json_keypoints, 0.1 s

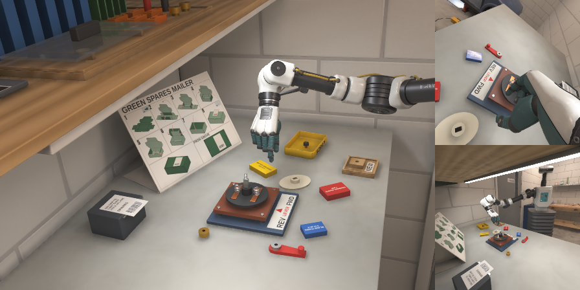R 412 -536 996, -7 4 -100, 56 83 0, 27, tips 15 17 124, 15 76 126, 6 44 74, -10 40 66, -22 39 59. Base. Camera 795 572 1620, -17 -88 -45, -97 23 -8
{"arm": {"points": [420.4, -541.3, 1116.0, 398.9, -555.8, 996.5, 425.3, -516.5, 996.3], "thumb": [14.8, 17.5, 124.5], "index": [15.2, 76.0, 125.7], "middle": [6.5, 43.8, 73.8], "ring": [-9.7, 40.2, 65.9], "little": [-21.6, 39.1, 59.2]}, "base": [0.0, 0.0, 0.000]}

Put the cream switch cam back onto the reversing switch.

{"arm": {"points": [377.5, -558.4, 1080.2, 353.6, -572.9, 961.1, 375.3, -530.4, 961.2], "thumb": [14.9, 17.6, 124.5], "index": [15.3, 76.2, 125.7], "middle": [6.5, 43.9, 73.6], "little": [-21.4, 39.2, 59.2]}, "base": [0.1, 0.1, 0.000]}
